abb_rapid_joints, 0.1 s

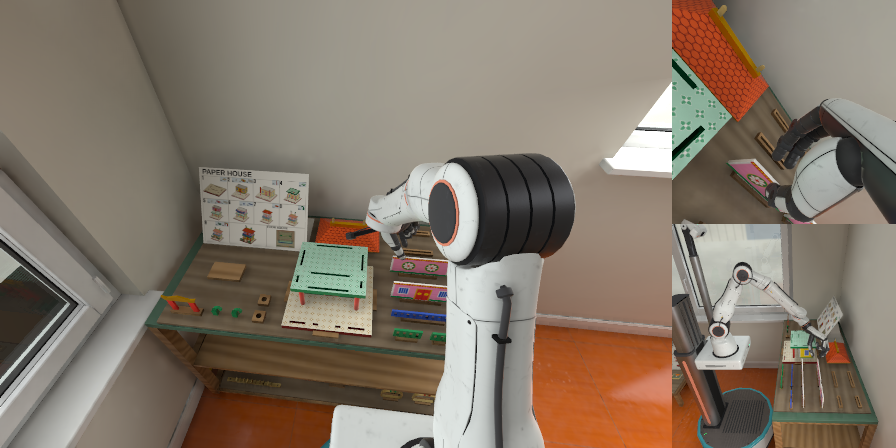R joints -12 25 113 -77 31 55, 659 20 902, -6 -40 -91, 100 1 -7, 32, tips 22 39 176, 34 92 178, 9 92 178, -14 57 93, -30 56 84. Torso joints 545. Base. Camera 24 166 1615, 71 8 -70, 11 -99 0
MoveAbsJ [-11.9,25.4,112.5,-77.1,31.1,54.5], vmax, fine, tool0;
g_MoveTo 32.0;
Set_thumb [21.7,38.7,176.3];
Set_index [34.0,92.2,177.7];
Set_middle [8.9,91.8,177.7];
Set_ring [-14.4,56.9,93.1];
Set_little [-30.0,55.6,83.7];
Set_torso [544.7];
Set_base [0.0,0.0,0.0];

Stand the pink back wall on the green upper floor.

MoveAbsJ [-9.1,28.7,111.3,-86.5,35.3,57.7], vmax, fine, tool0;
g_MoveTo 30.2;
Set_thumb [21.7,40.7,176.3];
Set_index [33.1,91.2,177.7];
Set_middle [8.9,90.8,177.7];
Set_ring [-14.2,56.9,93.5];
Set_little [-29.5,55.6,84.3];
